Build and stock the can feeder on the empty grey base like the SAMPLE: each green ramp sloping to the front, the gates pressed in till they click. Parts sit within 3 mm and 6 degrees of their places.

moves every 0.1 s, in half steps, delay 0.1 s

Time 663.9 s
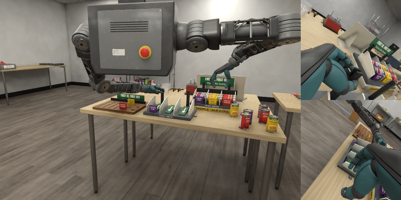C514 R602548536501600499406501535048t515515624i521579626m504579625r487579622e627479445 L523575623588531463461500408020t515468623i523433624m506433624r490460562e425546543

Lt500505501m500499501r500500503
Li500499500m500499501
Lr500500501
Lt500501500r500500501
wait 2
L500464500
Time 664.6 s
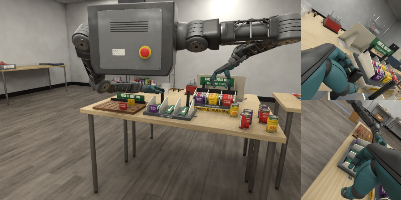C514 R602548536501600499406501535048t515515624i521579626m504579625r487579622e627479445 L523575623588531463461500408027t515474624i523432625m506432625r490460566e425546543

L497432499
L480432503504500510500t501492498i500504499m500505498r500500499
L463464502507500522500t500498500i500502500m500502500r500500501e435474520
L449490501512500530500t501489498i500505499m500506498r500500499e429470518
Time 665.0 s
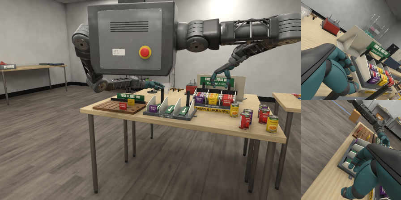C514 R602548536501600499406501535048t515515624i521579626m504579625r487579622e627479445 L522566623587533463461500408024t515472624i523433625m506433625r490460566e420544544

L442506501514500534500t499502502i500500501m500499501r500500501e435470513
L439518500514502534500t500492498i500504499m500504499r500500499e440472507
L441520499515502535500t499505501i500498500m500498501r500500501
L439520500515500535500
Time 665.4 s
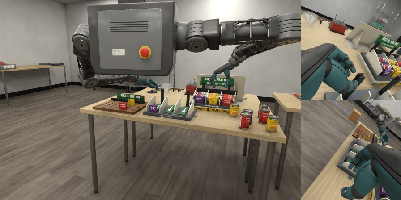C514 R602548536501600499406501535048t515515624i521579626m504579625r487579622e627479445 L509568623576557467461499408013t515466623i523437625m506437624r490460566e403537548

L439518500515500535500i500497501
L441520499515500535500
L442520498515500535500
L441518499515500535500
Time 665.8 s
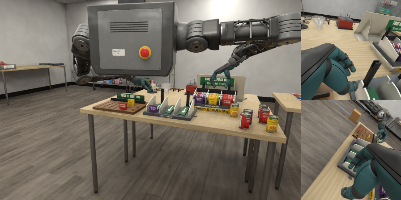C514 R602548536501600499406501535048t515515624i521579626m504579625r487579622e627479445 L498572623561574474461499408022t515471624i523434625m506435625r490460566e396533548

L441520499513500536500
L441522499513500536500
L443522500513500536500
L443522500515500535500
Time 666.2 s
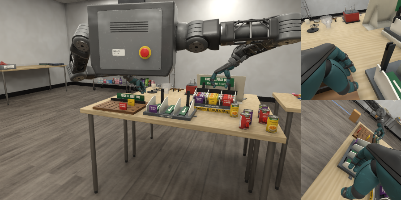C514 R602548536501600499406501535048t515515624i521579626m504579625r487579622e627479445 L483577624538591483462499408022t515471624i523434625m506435625r490460566e389528547

L443522500515502535500
L442522498515500535500
L445520499514500534500
L451520500512500530500
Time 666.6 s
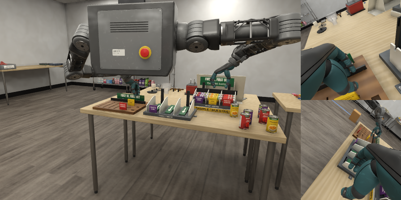C514 R602548536501600499406501535048t515515624i521579626m504579625r487579622e627479445 L472581624518598492461499408022t515471624i523434625m506435625r490460566e386527546

L460516499509500525500
L476510499505500516500
hold
L500500500501500502500
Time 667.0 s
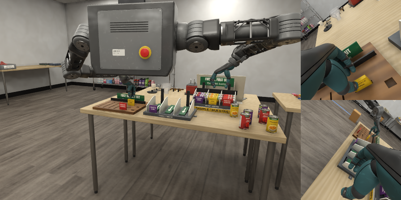C514 R602548536501600499406501535048t515515624i521579626m504579625r487579622e627479445 L463585624500600499462499408022t515471624i523434625m506435625r490460566e383526545

hold
hold
L500500500
L500510500
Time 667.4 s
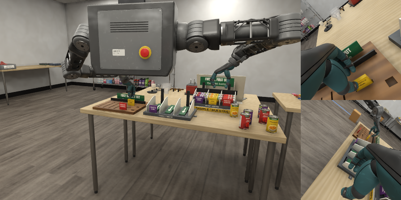C514 R602548536501600499406501535048t515515624i521579626m504579625r487579622e627479445 L464585624500600499462499408022t515471624i523434625m506435625r490460566e383526545

L500528500e504502500
L501542497
L501546497
L501536497
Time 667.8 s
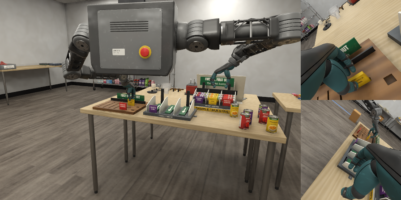C514 R602548536501600499406501535048t515515624i521579626m504579625r487579622e627479445 L464590624500600499462499408022t515471624i523434625m506435625r490460566e384526545

hold
L498504501
hold
Lt500495500i500505500m500504500
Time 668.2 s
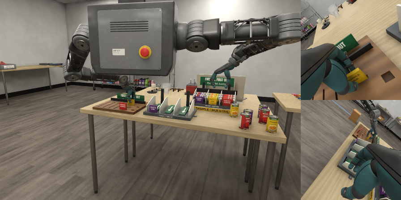C514 R602548536501600499406501535048t515515624i521579626m504579625r487579622e627479445 L464594624500600499462499408022t515471624i523434625m506435625r490460566e385528544

hold
Li500505500m500505500
Lt500496500i500505500m500505500
Li500505500m500505500
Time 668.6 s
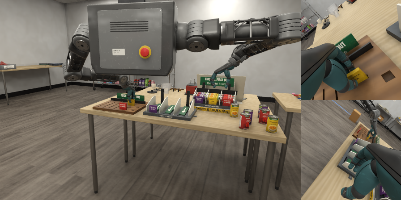C514 R602548536501600499406501535048t515515624i521579626m504579625r487579622e627479445 L463594624500600499462499408012t515467624i523440625m506440625r490460566e385528544

Lt500497500i500505500m500505500
Lt500496500i500505500m500505500
Lt500501500i500506500m500500499
Lt502484494i498508497m499507496r500500498
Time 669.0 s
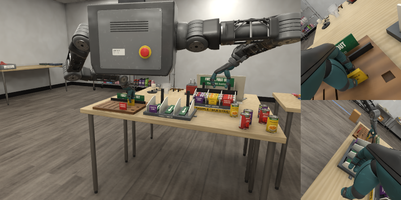C514 R602548536501600499406501535048t515515624i521579626m504579625r487579622e627479445 L463594624500600499462499408005t515465625i524445626m506445626r490460566e385528544

Lt504467483i496515492m499514491r500500497
Lt507456473i495520488m499520488r500500497
Lt507458475i496521488r500500497
L502486499i496522488m498520488r500500497
